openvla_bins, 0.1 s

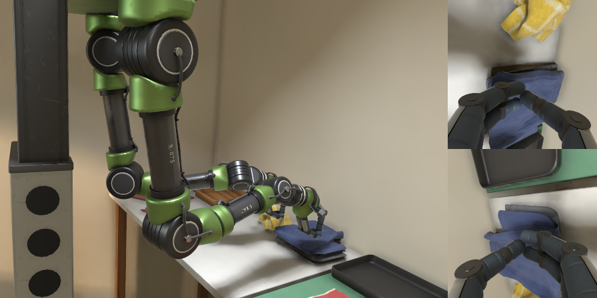R 285 246 1229, 41 77 48, -75 59 -30, 0, tips 0 -5 142, 12 6 144, -12 7 144. L 193 214 1365, 42 78 47, 74 -59 32, 0, tips 0 5 142, 12 -5 144, -12 -7 144. Base. Camera 1376, 6 -98 -20

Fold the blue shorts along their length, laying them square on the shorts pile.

129 132 132 129 127 126 4 128 121 131 128 134 130 128 133 130 131 132 129 129 128 124 2 128 134 131 128 122 131 128 123 131 128 128 128
